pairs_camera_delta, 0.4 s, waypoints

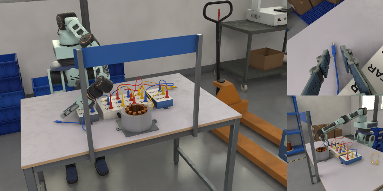R -398 90 1504, -75 51 42, 20 -43 88, 30. Base. Camera 1546, -3 -91 -41

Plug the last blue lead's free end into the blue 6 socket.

position x=-28 y=+19 z=+10 rotation rx=-0.6 ry=-0.4 rz=+1.0 grip=-6
